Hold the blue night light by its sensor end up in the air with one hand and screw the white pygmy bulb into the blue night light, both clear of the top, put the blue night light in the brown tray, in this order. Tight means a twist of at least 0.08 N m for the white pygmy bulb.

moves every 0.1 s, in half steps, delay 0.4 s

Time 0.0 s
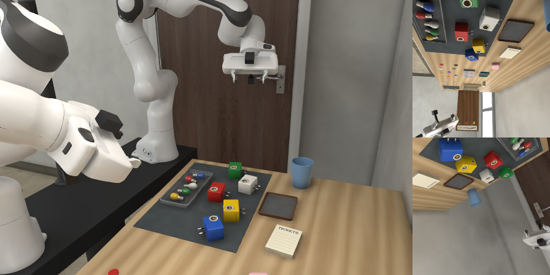C522 R459565401559554560449468580080e348497449 L537564536483565426598501478080e433496600

hold
R500500500498498496500 L497502494500502496500
R500502500495494493500 L494506487501506492500
R502506502490488483500 L487510471502514484500
R504508502483482472500 L481516454501524472500
R502510502476474463500 L470524433502532462500
R504512502470468453500 L463532420503540453488
R506516501466466446500 L459534410504546447500
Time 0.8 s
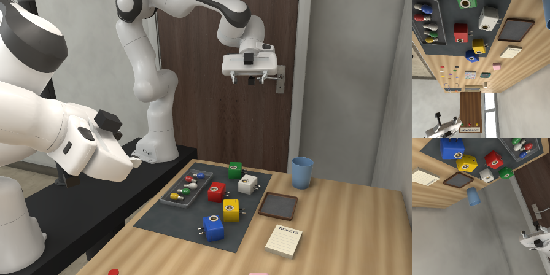C522 R459565401559553560445473579080e348497449 L536564534484566427597496475080e433496600

R506516501463468444500 L459536406504548445500
R504514502463468442500 L457538404504550447500
R504516502463470442500 L457540406506552449500
R504516502463472442500 L459540406506554449500
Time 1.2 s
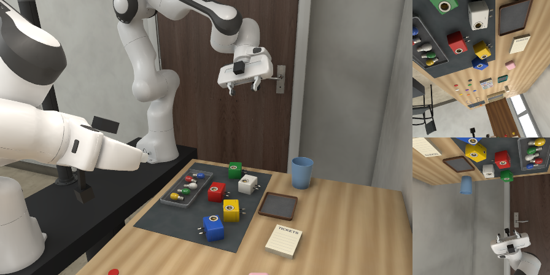C522 R460568401562546563425509566080e349496446 L529570518486572432580468449068e433496600

R506514503461474440500 L459540406506554451500
R506514501461476440500 L461544404509554453500
R504516502461478440500 L461546406509556453500
R506516501461480440500 L463546406509558455500
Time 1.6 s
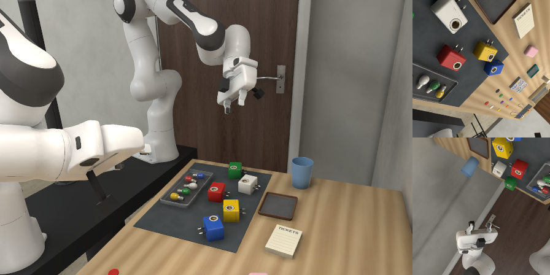C522 R462571402565536567429560537080e351495441 L520579498490579440536446424068e437495596

R506514503461482438500 L463548408509558457500
R504514502461484438500 L463552410511558458500
R504516502461486438500 L465556409512560460500
R506516501459488438500 L470560413512562462500
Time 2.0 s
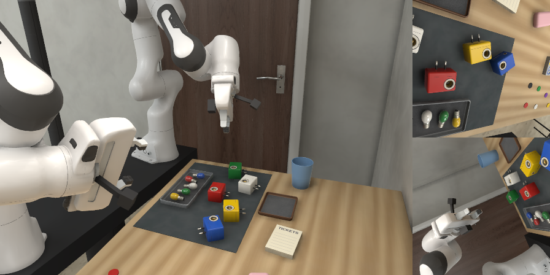C522 R463575402567526569463593502080e355495435 L511588477496585448480449417068e446495585

R504516502459490438500 L472566419512562464500
R504514502458492436500 L478566428510558469500
R504516502458494436500 L485562439511550473500
R504514502463496442500 L491550455508538479500
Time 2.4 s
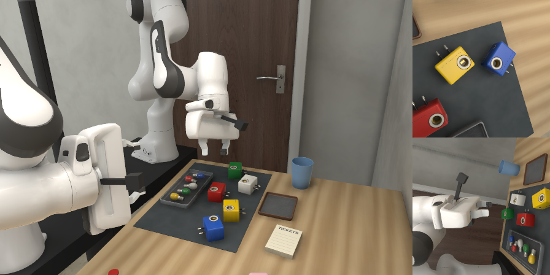C522 R464578403569515571512594469080e360494430 L504600457501591458431470434068e457498570

R504512502466498448500 L495536470504528485500
R504510502473498457500 L500522486503516492500
R502508502480500468500 L501510494
R500506500488500481500
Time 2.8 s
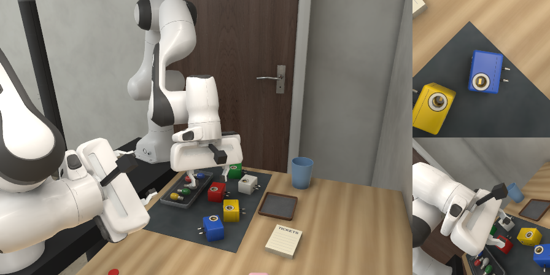C522 R465581403569504572554563444080e366495425 L499613442506594466406494468068e466506554

R500502500495500493500
R502500500500500498500 L502500500500500500500
R500500500
hold
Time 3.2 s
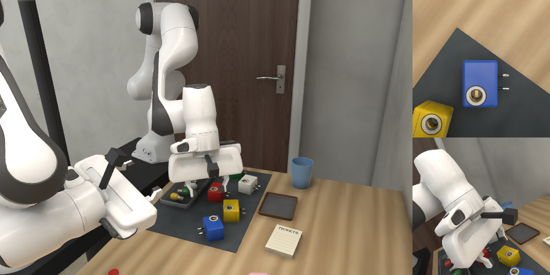C522 R466583404569497572569531435080e371496421 L499618439508594467403500478068e468510549

hold
L500502500
L502512498
L503524494
L504546485
L506562479498500500500
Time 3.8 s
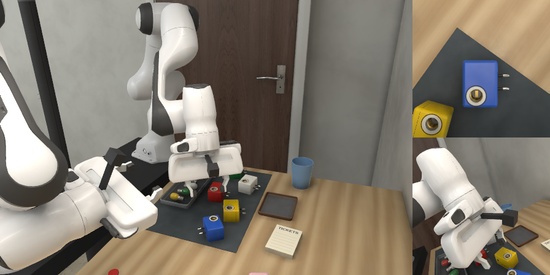C522 R466583404569497573570529435080e372496420 L499617439508594467403500478068e468510549

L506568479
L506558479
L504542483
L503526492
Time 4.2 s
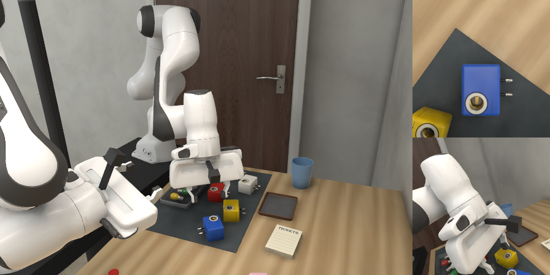C522 R466583404569497573570529435080e372496420 L499623437508594467403500478068e470513545

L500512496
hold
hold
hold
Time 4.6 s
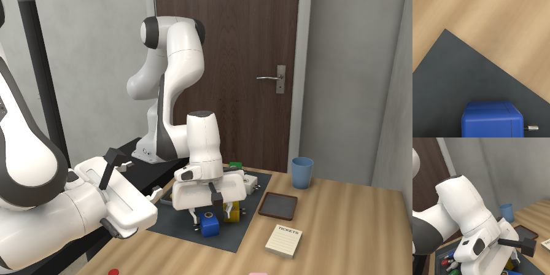C522 R466584404569497573570529435080e372496420 L501636433507594467403500478068e473521537

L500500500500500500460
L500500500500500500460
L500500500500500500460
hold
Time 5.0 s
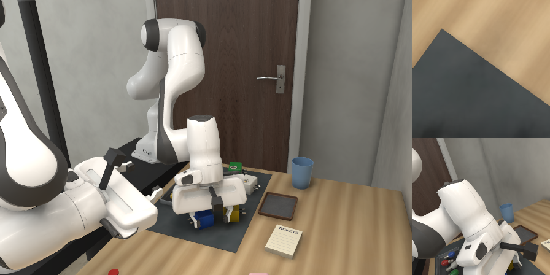C522 R466583404569497573570529435080e372496420 L501637432507594466402500478068e474522536

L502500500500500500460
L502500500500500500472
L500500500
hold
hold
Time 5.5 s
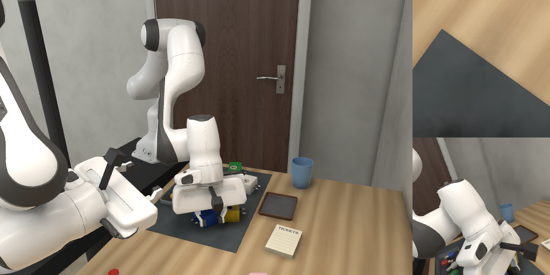C522 R466583404569497573570529435080e372496420 L501637432507594466402500478028e473522536

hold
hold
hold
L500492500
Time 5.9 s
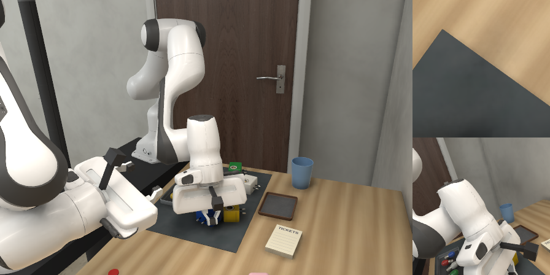C522 R466583404569497573570529435080e372496420 L501637432507594466403500478000e474522536

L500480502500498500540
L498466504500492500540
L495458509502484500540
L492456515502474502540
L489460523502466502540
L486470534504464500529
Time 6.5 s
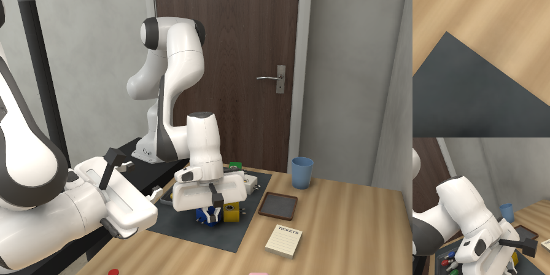C522 R466583404569497573570529435080e372496420 L501634433508594466403500476000e473521537

L480478539502464500500
L479486543502464500500
L481492542502464498500
L480494539500468498500
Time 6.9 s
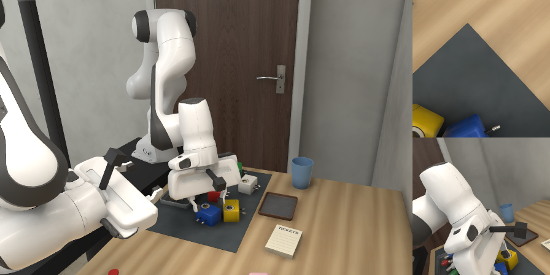C522 R466584404569497573570529435080e372496420 L499625437514594470410499456067e466514541

L484498534500472498500
L489500523500482498500
L493500513500492500500
hold
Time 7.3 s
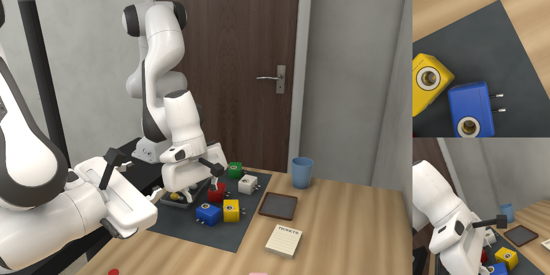C522 R466583404569497573570529435080e372496420 L494622446522594475426500433069e457509546

L500500502502500500500
hold
hold
L502510496
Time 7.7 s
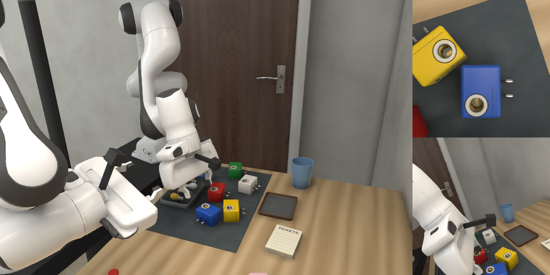C522 R466583404569497573570529435080e372496420 L492622451526594477435499424069e454506549

L505524493
L511544491
L515556488500498500500
L513554486
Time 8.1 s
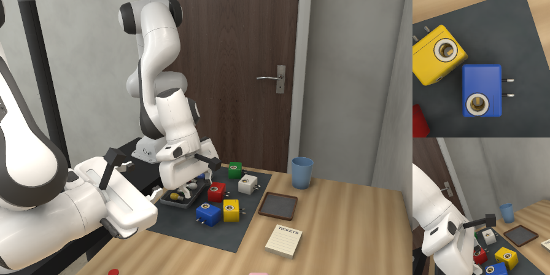C522 R466583404569497573570529435080e372496420 L492622451526594478435500424069e454506549

L511542489
L507524493
L504514500
hold
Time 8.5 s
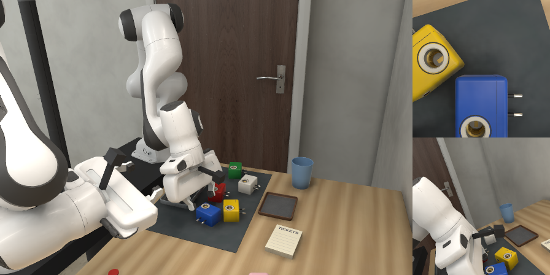C522 R466584404569497573570529435080e372496420 L495632448526594479435500424069e455511542

hold
hold
L500500498500500500460
L500500498500500500460
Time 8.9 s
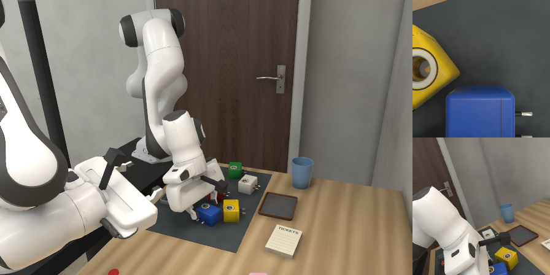C522 R466583404569497573570529435080e372496420 L496637447526594478435500424069e456515537

L500500500500500500460
hold
L500500500500500500460
L500500500500500500490
L500500500500500500490
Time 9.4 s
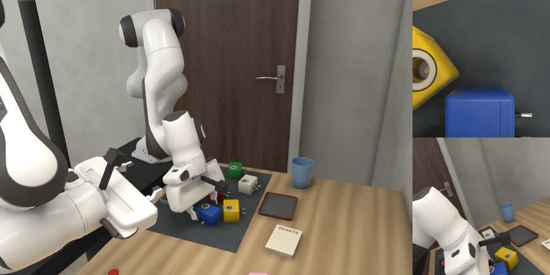C522 R466584404569497573570529435080e372496420 L496637447526594478435500424063e456515537

L500500500500500500490
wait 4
L500492500
L500482500500502500500
L500466498500508500500
L500454498502514502500
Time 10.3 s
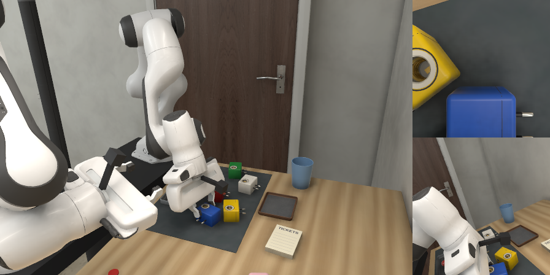C522 R466584404569497573570529435080e372496420 L496637447526594478435500424045e456515537

L498440498506526503500
L498432496508542503500
L495430493509554505500
L494430487509564507500
